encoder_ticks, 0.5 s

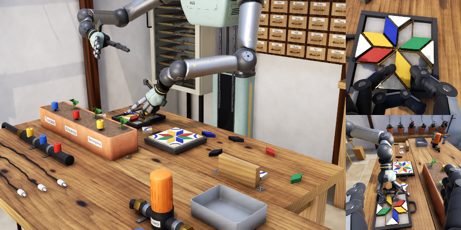R joints 40 50 -35 90 -65 33 119, 552 -142 316, 6 95 -31, 100 -4 7, 126, tips 0 -75 145, 23 74 147, 0 74 147, -23 74 147. L joints 26 22 -39 83 -69 -24 111, 482 -1 45, 2 -61 -79, -100 -5 1, 22, tips 0 20 145, 23 -103 128, 0 -20 148, -23 22 98. Torso joints 861. Base. Camera 1635 1422 646, -64 -70 -32, -73 68 -2
2499,2622,1646,3075,1306,2427,3404,126,0,-75,145,23,74,147,0,74,147,-23,74,147,2344,2296,1600,2990,1265,1775,3313,22,0,20,145,23,-103,128,0,-20,148,-23,22,98,861,0,0,2048

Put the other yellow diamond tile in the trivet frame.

2499,2622,1646,3076,1306,2427,3404,126,0,-75,145,23,74,147,0,74,147,-23,74,147,2341,2293,1597,2977,1276,1777,3298,7,0,11,143,23,-103,129,0,-8,144,-23,22,98,861,0,0,2048
